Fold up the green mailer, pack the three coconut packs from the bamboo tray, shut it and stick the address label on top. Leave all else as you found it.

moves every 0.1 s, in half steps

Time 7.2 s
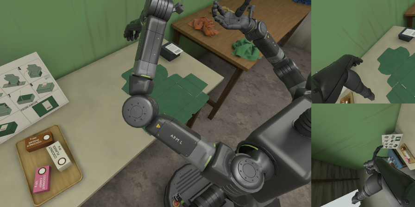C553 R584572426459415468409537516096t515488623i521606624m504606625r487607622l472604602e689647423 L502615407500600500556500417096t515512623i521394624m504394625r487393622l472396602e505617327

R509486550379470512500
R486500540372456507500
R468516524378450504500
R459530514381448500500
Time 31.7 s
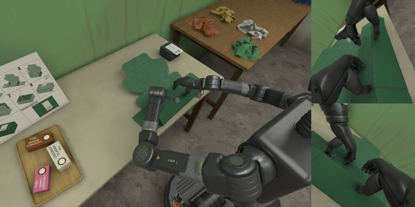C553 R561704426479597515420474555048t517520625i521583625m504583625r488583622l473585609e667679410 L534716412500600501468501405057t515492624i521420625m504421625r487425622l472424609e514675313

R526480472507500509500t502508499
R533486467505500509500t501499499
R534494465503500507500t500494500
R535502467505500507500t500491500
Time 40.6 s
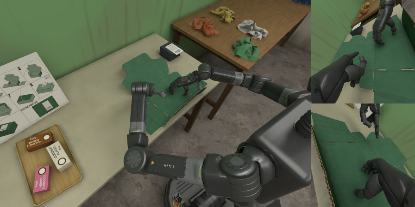C553 R561716433499600500401499514060t515506624i521580625m504582625r488583622l473585609e662668417 L509701408501600506479506403000t543416584i526360602m505473584r492476582l479456608e507668306

L402512481502496498500t497500502i501495494m500499495r500499494l502503498
Rt500508500i500501500m500500501 L402512481502496498500i501495494m500498495r500499495l503503498
Rt500507500 L404516482502496500500t498500501i501495494m500498495r500498495l503503497
Rm500501500 L404520482502496500500i500498497m500498495r500498495l503503498
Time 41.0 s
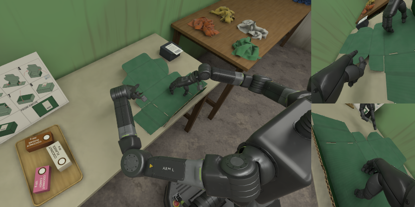C553 R561716433499600500401499514060t515506624i521580625m504581625r488583622l473585609e662668417 L489704403502600508481508402000t540416586i527355596m505470577r492475574l479460605e505666304

Rt500506501i500502501 L406526482m500497496r500498495l503503497
Rt500505501 L410536482i500502502m500497496r500498495l503503497
L431534488m500497496r500497496l503502497
Rt500506500i500502500 L466518495m500497496r499497496l504502497
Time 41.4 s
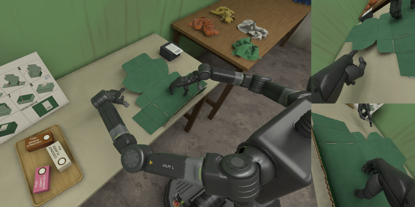C553 R561716433499600500401499514060t515505624i521579625m504582625r488583622l473585609e662668417 L470710399503600509482509402000t539417586i527356596m505467571r492471568l480465602e505663309

Rt500509500i500501500 Lm500497496r499497496l503501497
Rt500510500 Lm500497496r499497496l503501497
Lm500497497r500497496l503501497
Rt500508501 Lm500496497r500497497l503501497
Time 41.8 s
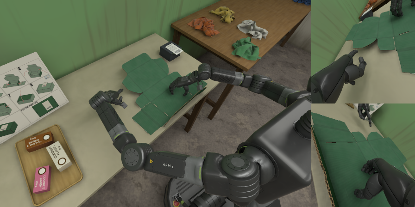C553 R561716433499600500401499514060t515506624i521580625m504582625r488583622l473585609e662668417 L469710399502600509482509402000t539417586i527357597m505462566r491467562l483467598e505663309

Rt500507501i500501501 L499506504r500496497l502501497
L501530504r499496497l502501497
Rt500509500m500499500 L503554505l502501497
Rt500512500i500499500 L509560509l502501497
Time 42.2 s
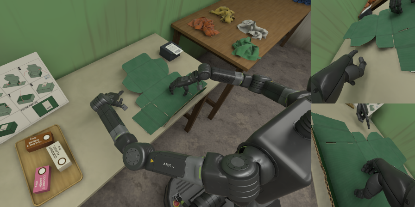C553 R561716433499600500401499514060t515506624i521579625m504582625r488583622l473585609e662668417 L469716399502600509482509402000t539417586i527357597m505459564r490462559l485469593e507665311

L515550518500498500500l501501497
Rt500511500i500499500 L526532530l501500497
Rt500510500i500499500 L534514542l501500497
Rt500509500i500500501 L540504546l501501496e511498522
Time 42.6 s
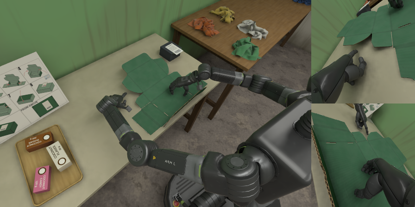C553 R561716433499600500401499514060t515506624i521580625m504581625r488583622l473585609e662668417 L475724405502600509483509402000t539417586i527357597m505459564r490462558l487470589e510668315

L542500547l501501496
L538496542504502499500l500501496
Rt500508500i500501500 L533490535510506498500l500501496
Rt500507500m500501500 L521478523521508497500i500499499l500501496
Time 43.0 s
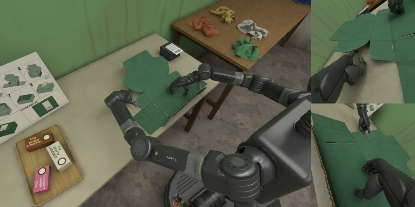C553 R561716433499600500401499514060t515506624i521580625m504581625r488583622l473585609e662668417 L483723413503599512481512403000t539417586i527357597m505459564r490462558l487471584e512668319

Rt500506500i500502500 L512470512529512494500l500501496
Rt500506501m500501501 L508466501532518491500i500499498l500501496
Rt500505501 L509466497530520490500l500500496
L513468496526522492500l500500496
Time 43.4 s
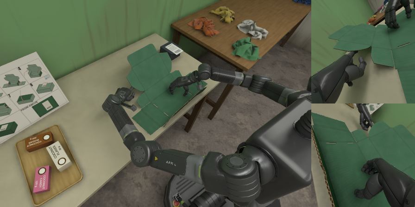C553 R561716433499600500401499514060t515506624i521580625m504581625r488583622l473585609e662668417 L486716415511594533472534410000t539417586i527357596m505459564r490462558l485472580e513671315

Rt500506501 L517468492524526491500l500500495
Rt500508500i500501500 L529460482513530494500l500501495
Rt500510500m500501500 L541456472502534498500i501500501l500500495
Ri500500501 L549466469498538502500i501502504l501500495
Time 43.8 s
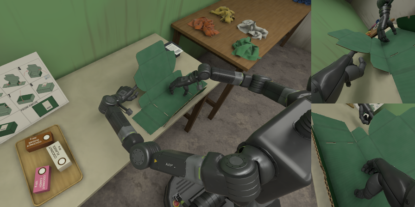C553 R561716433499600500401499514060t515505624i521579625m504581625r488583622l473585609e662668417 L492707411522590538455544422000t539417586i526356596m505459564r490462558l483473575e512671314

L553480471496538501500l501499495
Ri500500501 L537494481496524501500i502502503l501499496
Rt500508500i500501500 L515500494498510500500i504500500l501499496
Li506496494l501499496
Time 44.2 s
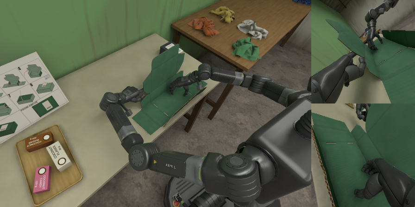C553 R561716433499600500401499514060t515506624i521580625m504582625r488583622l473585609e662668417 L499705406528590532442543431000t539417586i526358599m505459564r490462558l483472570e511671313

Rt500507500i500501500 Li506496494l500499496
Rt500506501i500502501m500501501 Li505496494l500498496
Li503495494l500498496
Rt500505501 L493502507500496502500i501495493l500498496
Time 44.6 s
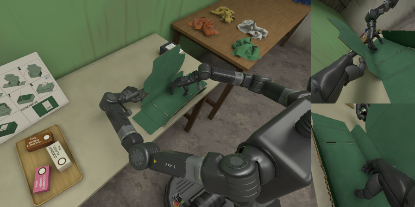C553 R561716433499600500401499514060t515505624i521579625m504581625r488583622l473585609e662668417 L499705406528590532442543431000t539417586i529356596m505459564r490462558l482470565e511670313

Rt500506500 L473506518502482500500i500495493l500498496
Rt500508500i500501500m500501500 L457512528502470498500i498496494l500498496
L455526532502466498500i496498497l500498497
L459534532502468500500i496499498l500497497
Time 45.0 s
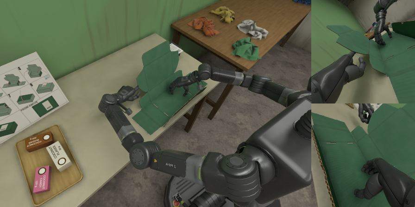C553 R561716433499600500401499514060t515506624i521580625m504582625r488583622l473585609e662668417 L492708411523590538455544422000t539417586i526351590m505459564r490462558l480468560e512671314

Rt500506501i500501501 L466538527495470503500i499499498l500497497
Ri500502501 L473536520487472506500i502498497l500497497
L480532513480476509500i506498496l500497497
Rt500508500i500501500 L487524508480482509500i508498496l499497497e492492497
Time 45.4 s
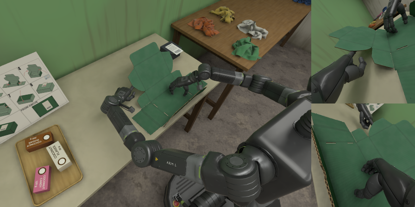C553 R561716433499600500401499514060t515506624i521579625m504582625r488583622l473585609e662668417 L486715415512593534471536411000t539417586i527351589m505459564r490462558l480464556e513671316

Rt500511500i499500500m500499500 L493512505489490506500i508499498
Ri500499500 Li504499497
L500502502i498499499l501500500
Rt500510500i500500501 Li492504506
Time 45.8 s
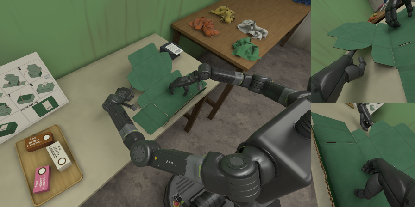C553 R561716433499600500401499514060t515506624i521580625m504582625r488583622l473585609e662668417 L485717415508595529474531408000t539417586i533350588m505459564r490462558l479462554e512671316

Li487510513
Li487512514
R508534499t500509500i500501500m500501500r500501500l500501500 Li492513512
R508524499t500504501i500505501m500505501r500504500l500502500 Li500507507
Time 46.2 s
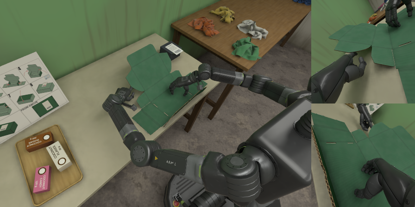C553 R561716433499600500401499514059t515506624i521580625m504581625r488583622l473585609e662668417 L485717415508595530474531409000t539417586i517363604m505459564r490462558l479462555e512671316

R508510499t500497501i500511501m500510501r500509500l499508499 Li511498498
R506494499t500493500i500513500m500512500r500510500l500509498 Li514491491
R506476501t500491500i500514499m500510500 Li514492491
R507452505500502500500t500495500i500508499m500506500l500502499 Li513491488
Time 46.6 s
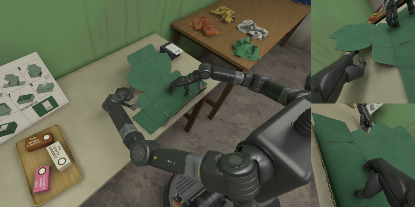C553 R562714433500600500401500514077t515501625i521593626m504593625r487594622l472595607e663667418 L484718416509595529474531408000t539417586i531359599m505459564r490462558l479462555e512671315

R520444517500506500500i500502500m500501500 L503496496500500500500i506491487
R542460543500514500500i500499500 Li496493490
R559476565500518500500t500501500 Li487496495
R565486577500520500500 Li487497497
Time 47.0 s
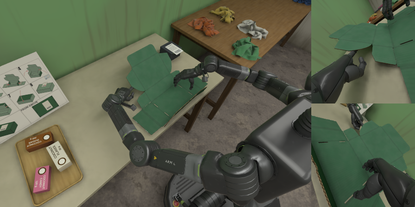C553 R569705441500600500403500522080t515499625i521594625m504594625r487594622l473593608e669663420 L484717415509595529474531408000t539417586i531351589m505459564r490462558l479462555e512671315

R569494579500522500500 Li487498497
R571504577500524500500 Li490501500
R572512571500526500500e545490499 Li496506508
R569522565500524500500 Li506511514
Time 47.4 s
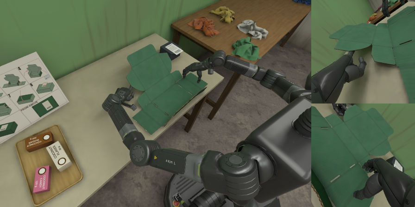C553 R585706458500600500408500539079t515500625i521594625m504594625r487594622l473593608e679661420 L484717415509595529474531408000t539417586i517352590m505459564r490462558l479462555e512671315

R557530553500520500500 Li512513515
R536540532500512500500 Li511513513
R516544513502506500500 Li512508507
R504540501 Li506497497
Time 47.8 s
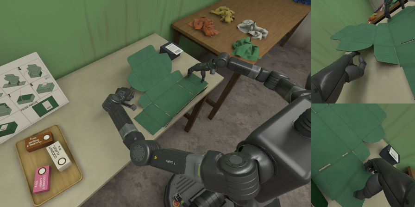C553 R593714466499600500413500548079t515500625i521594625m504594625r487594622l473593608e683663419 L484717415509595529474530408000t539417586i531367607m505459564r490462558l479462555e512671315

R500532498 Li500488488
R501532496 Li490486486
R503538496 Li488488485
R505540495 Li488492487
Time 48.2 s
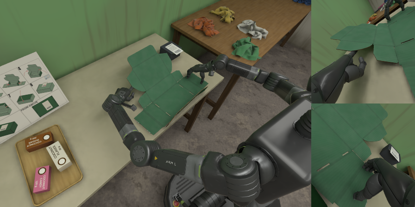C553 R592716467499600501413499549081t514496624i521594625m504591624r487594622l473593608e682664418 L485717415509595529474531408000t539417586i525352592m505459564r490462558l479462555e512670316

Rt501505500m500504501 Li491496492
Li499497494
Rt501506501m500505502 Li509498497
Rt501507501m500505502 Li514499498
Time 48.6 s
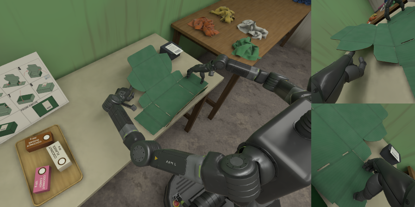C553 R592716467499600501413499549081t514497624i521594625m504592624r487594622l473593608e682664418 L485717415509595529474531408000t539417586i521350588m505459564r490462558l479462555e512671316

Rt501507501m500506502 Li513500499
R507540495t501508501 Li513501500
Rm500507502 Li509501499
Rt501509501 Li501500499
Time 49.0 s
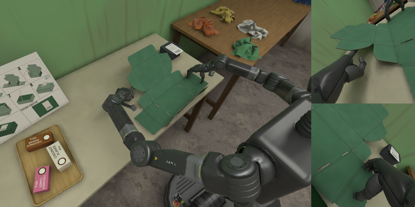C553 R592716467499600501413498549081t515497624i521594625m504592625r487594622l473593608e682664418 L485717415509595529474531408000t539417586i538352589m505459564r490462558l479462555e512671316

Rt501510501m500508502 Li489502504
Li486509512
Rt501510502m500508502 L499500504i486511513
Rt501510502m500509502 Li487513512
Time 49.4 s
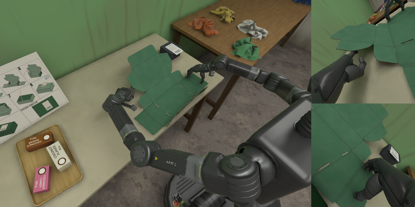C553 R592716467499600501413498549080t515498624i521594625m504592625r487594622l473593608e682664418 L485717415509595530474531409000t539417586i523360600m505459564r490462558l479462555e512671316

Rt502511502 Li492507506
Li501498499
Rt502511501m500510501 Li508492493
Rt501511501 Li514489489
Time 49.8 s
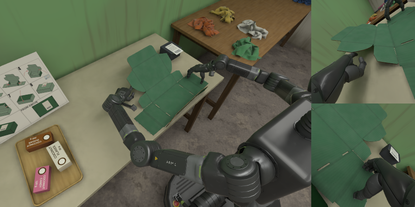C553 R592716467499600501413498549080t515498624i521594625m504592626r487594622l473593608e682664418 L485717415509595530474531408000t539417586i520362603m505459564r490462558l479462555e512670316

Rt501512501 L510496503503502507500i514491490
Rm499510501 L528488500509508520500i514493490
Rm499511501 L541482496514514528500i510497493
L543480496518516529500i501496493
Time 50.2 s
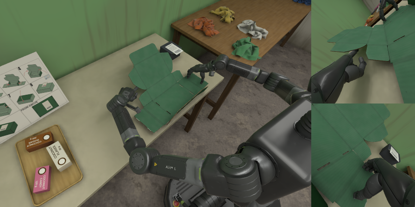C553 R592716467499600501413498549080t515498624i521594625m504593626r487594622l472594608e682664418 L489714414499594535465533412000t539417586i537353592m505459564r490462558l479462555e512674308

Rt502513500m499511500 L535476497516518527500i491495493
L523468497511526522500i487495493
L516466498510530518500i487495492
L518472499510532516500i488496492
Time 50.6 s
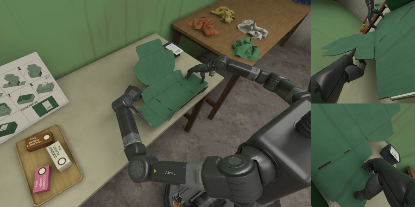C553 R593716466499600501413499549080t515499624i521594625m504594625r487594622l472594608e682664418 L495707413490588546445533423000t539417586i523350589m505459564r490462558l479462555e511676303

Rt502513501 L523478495510532516500i495497495
L527478494508528515500i505500501
L535480485500520516500i513504506
Rt502513502 L547484473491510517500i512508511
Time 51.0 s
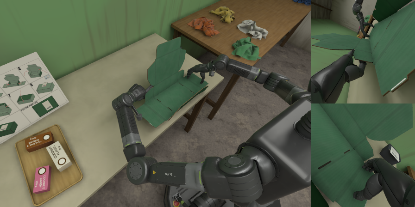C553 R593716466499600501413499549080t515499624i521594625m504594625r487594622l472594607e682664418 L501702410489585552428529437000t539417586i521351590m505459564r490462558l479462555e510675301

Rm499511501 L549490467485504520500t497501499i512512514
Rt502514502 L547496467478502523500t497503501i511512512
L536504473474502526500t498505502i511510509
Rm499509501 L525514481474500528500t499506502i506500499
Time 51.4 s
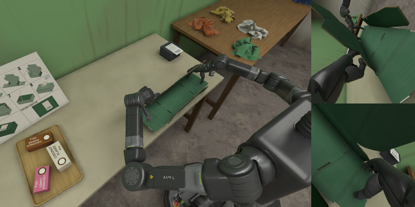C553 R592716466499600501413499549081t514499625i521594625m504596625r487594622l472594607e682664418 L509701402475588540424508436000t536420587i532368607m505459564r490462558l479462555e506672295

Rt502509501i500499500m499505501 L515518492474500528500t498500498i500488488
Rt501509501i500496501m500499501 L510518500470500524500t501496498i491486486
Rt501515501i500493501m500496500 L507514505467498519500t502495498i488487485
Rt501519501i500492501m500495500 L510514503465496515500i488491486
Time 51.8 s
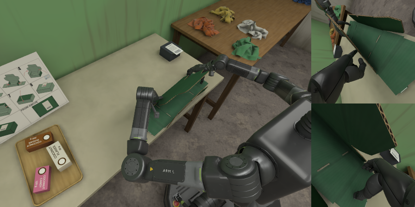C553 R592716467499600501413499549080t514498624i521591626m504595625r487594622l472594607e682664418 L511704400459589521425481437000t536419586i524352592m505459564r490462558l479462555e506668302

Rt501519501 L512514500464494511500t502498500i493496492
Rt501518501 L517512496463492505500i505497495
Rt501517501i500495500 L517514496465492501500i514499499
L512518498476494500500i513500501
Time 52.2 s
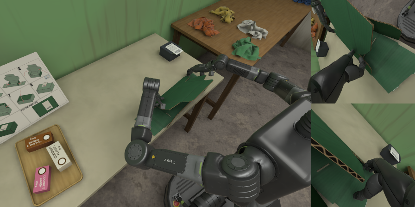C553 R592716467499600501413498549080t514497624i521591626m504595625r487594622l472594607e682664418 L514705398455589497430463439000t538417586i516349586m505459564r490462558l479462555e508665313

Rt501516501 L510524498482496501500i513501503
Rt501515501i500496500 L511528496482498501500i513503505
Rt501514501i500497500m500497500 L511528496483500504500i513505509
R507542497t503512501i500499500 Li512511516
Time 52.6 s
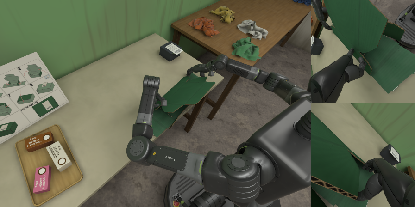C553 R592716466499600501413498549081t511497624i521590625m504595625r487594622l472594607e682664418 L515707397459590488431461439000t538417586i518347582m505459564r490462558l479462555e509665316

Rt504510501 L504520499i512511516
R507542497498500498500t504509501i500501500m500498500 Li512511516
Rt504507501 Li512511516
Ri500502500m500498501 L500520498489506508500i512512516
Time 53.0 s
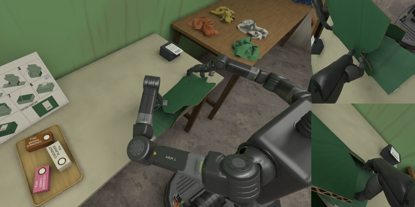C553 R592716467499600501412498548081t512497624i521591625m504595624r487594622l472594607e682664418 L516707397460591489431462439000t538417586i519348585m505459564r490462558l479462555e509665316

Rt503506501
Rt503505501 Li512512516
Rm500499501
hold
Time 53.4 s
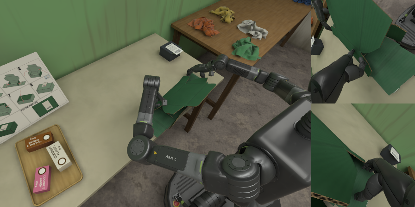C553 R592716467499600501412498548081t512496624i522590625m504594625r487594622l472594607e682664418 L516707397460591489430462439000t538417586i519349587m505459564r490462558l479462555e509665316

Rt503505501i499503500
hold
hold
L499526496
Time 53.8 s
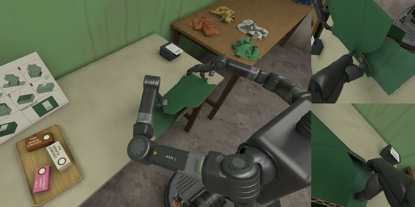C553 R592716467499600501412498548081t512496624i521591625m504594625r487594622l472594607e682664418 L516707397460591489431462439000t538417586i519349587m505459564r490462558l479462555e509665316

L499532494
L499534494i512512516
L499532494488504510500i512512516
Li512512516
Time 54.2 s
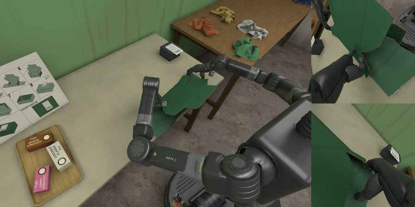C553 R592716467499600501412498548081t512496623i521591625m504594625r487594622l472594607e682664418 L516708397461591490430463439000t538417586i519349586m505459564r490462558l479462555e509666315

hold
Li512512516
Li512511515
hold
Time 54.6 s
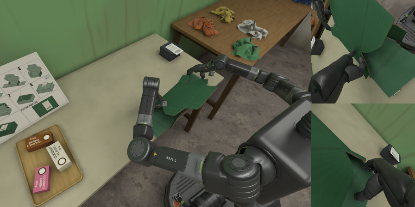C553 R592716467499600501412498548081t512496623i521591625m504594625r487594622l472594607e682664418 L516708397461592490430464439000t538417586i519350588m505459564r490462558l479462555e509666315

hold
hold
hold
L486502502500508514500
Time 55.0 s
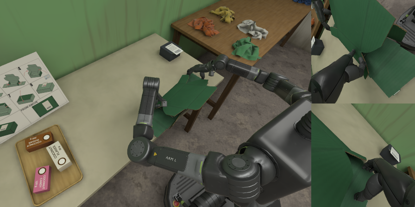C553 R592716467499600501412498548081t512496623i521591625m504594625r487594622l472594607e682664418 L516708397461592490430464439000t538417586i519350588m505459564r490462558l479462555e509666315

L474480508514512516500
L472476512522514515500i512508510
L478480515527512508500i513500498
L482488511528510500500i510496494
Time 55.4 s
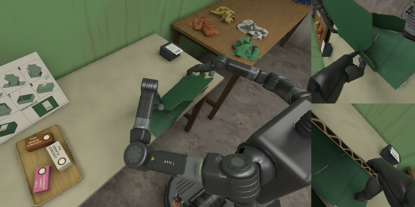C553 R592716467499600501412498548081t512496623i521591625m504594625r487594622l472594607e682664418 L511704400456589508428470438000t538417586i532361602m505459564r490462558l479462555e507666309

L487492508527506492500i502495494e488506456
L489494506526504486500i492495493
L491494507527502482500i487494493
L490494511527502480500i487495493
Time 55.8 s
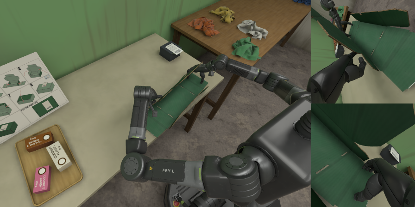C553 R592716467499600501412498548081t512496623i521591625m504594625r487594622l472594607e682664418 L510702401465589528424490436000t538417586i527355595m505459564r490462558l479462555e505668300

L486492514525502480500i488496492
L479492521524500477500i495496493
L472494528522500475500i505500501
L466508535522500473500i509502504
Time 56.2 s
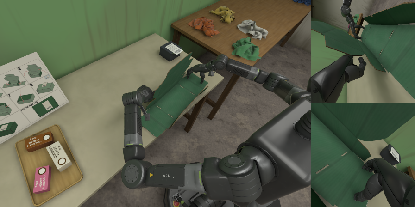C553 R592716467499600501412498548081t512496623i521591625m504594625r487594622l472594607e682664418 L506700406480587544424515437000t538417586i519350588m505459564r490462558l479462555e506672297

L460520540520498475500i508505507
L452528537509488479500i504504506
L453526533498480484500i501503504
R509542495 L468518522495486491500i500502502
